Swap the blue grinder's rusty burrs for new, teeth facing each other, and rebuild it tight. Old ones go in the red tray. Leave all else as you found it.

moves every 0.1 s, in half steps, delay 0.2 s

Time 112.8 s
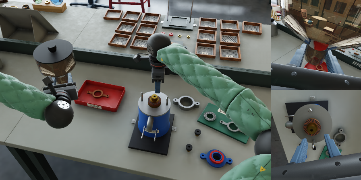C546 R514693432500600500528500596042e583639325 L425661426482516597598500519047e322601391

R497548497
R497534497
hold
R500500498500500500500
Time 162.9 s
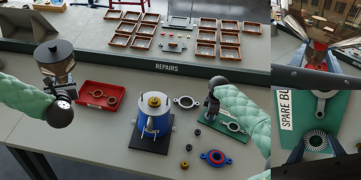C546 R583751439500600500475500403056e591655318 L425661425482516597598500519047e322600391

R483418498e491470504
R468406493
R451398493
R441400493
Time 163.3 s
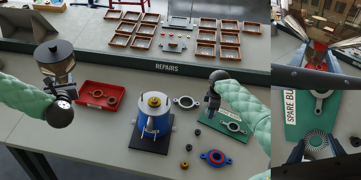C546 R580737439500600500475500403056e591647316 L425661425482516597598500519047e321600391

R435402493
R434402491e481458508
R434402491e478456511
R434402491e476458514
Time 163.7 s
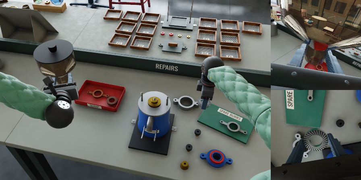C546 R568717438500600500475500403056e590638314 L425661426482516597598500519047e322600391

R430402492e476462514
R428406492e475462516
R416418491e472464521
R405434487
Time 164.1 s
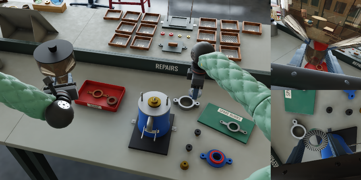C546 R552696436500600500475500403056e586628313 L425661425482516597598500519047e322600391

R394456486
R390474487
R386486486e464482539
R390494487e462484540
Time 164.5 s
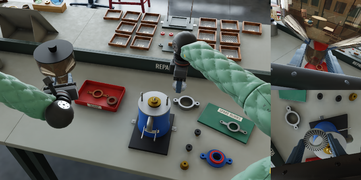C546 R531689433500600500475500403056e582621316 L425661425482516597598500519047e322600391

R411510488e470496538
R436528490e480510536
R464544494
R487552497
